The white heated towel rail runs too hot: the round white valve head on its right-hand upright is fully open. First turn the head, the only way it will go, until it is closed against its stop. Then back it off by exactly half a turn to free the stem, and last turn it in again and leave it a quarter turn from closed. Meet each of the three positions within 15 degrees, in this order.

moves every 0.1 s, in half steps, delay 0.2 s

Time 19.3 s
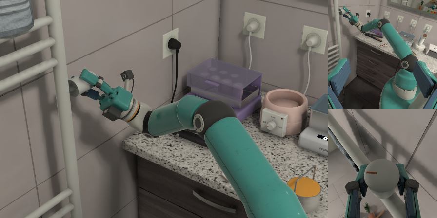C530 R450646541427433483435558550042e528651498 L496622359519511597597484483096e555600298

R500498500
hold
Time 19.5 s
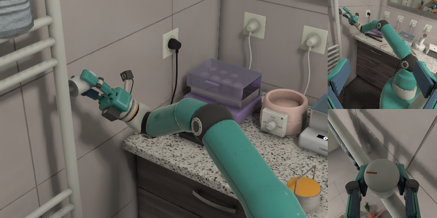C530 R450646541428432482434556551042e528653498 L496622359519511597597484483096e555600298

R500498500500498502511
R500498500498498500500
hold
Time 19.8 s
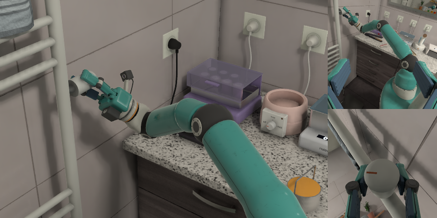C530 R450646541429432482434556551042e527653498 L496622359519511597597484483096e555600298

R500498500497498495500
R500498500493500493500
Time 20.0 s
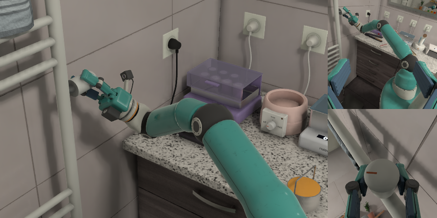C530 R450646541428433483435557550049e528652498 L496622359519511597597484483096e555600298

R500498500487500483500
R500498500481500474500
